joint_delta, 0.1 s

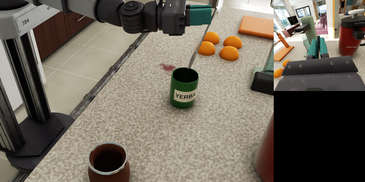R joints 14 116 103 105 -28 76, 827 -111 287, 97 22 12, 23 -97 0, 9. Torso joints 704. Camera 927 -767 573, -31 71 -64, 92 40 0

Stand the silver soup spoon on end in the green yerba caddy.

R500500500505499496492 T480
